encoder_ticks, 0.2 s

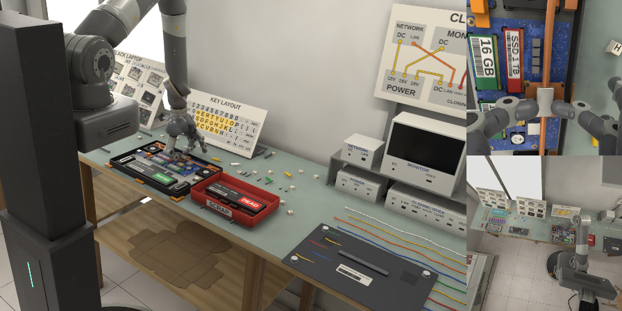R joints -9 55 5 114 -42 10 50, 524 102 29, 8 -1 -100, 100 -3 8, 14, tips 0 -19 157, 30 94 177, 0 18 161, -30 95 176. Torso joints 909. Base. Camera -566 -876 768, 74 50 -45, 59 -81 6
1943,2679,2100,3341,1570,2157,2621,14,0,-19,157,30,94,177,0,18,161,-30,95,176,909,0,0,2048

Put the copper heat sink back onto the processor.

1948,2674,2105,3344,1571,2164,2614,0,0,3,144,30,94,177,0,-18,135,-30,95,175,909,0,0,2048
